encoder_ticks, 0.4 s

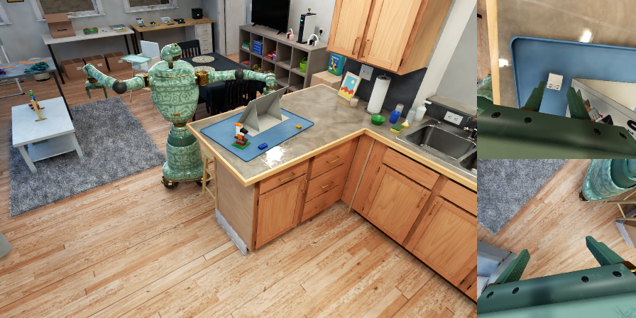R joints 111 13 68 114 25 129 2, 207 -567 181, 0 0 -100, 0 100 0, 110. L joints 98 103 -84 57 -130 115 33, 217 779 61, 0 0 -100, 89 46 0, 43. Torso joints 283. Base. Camera 2331 261 1098, -79 10 -60, 12 99 0
3309,2200,2819,3342,2333,3521,2072,110,3166,3224,1093,2702,565,3358,2426,43,283,0,0,2048

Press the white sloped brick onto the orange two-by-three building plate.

3309,2199,2819,3342,2333,3521,2072,110,3190,3237,1014,2726,632,3287,2473,43,283,0,0,2048
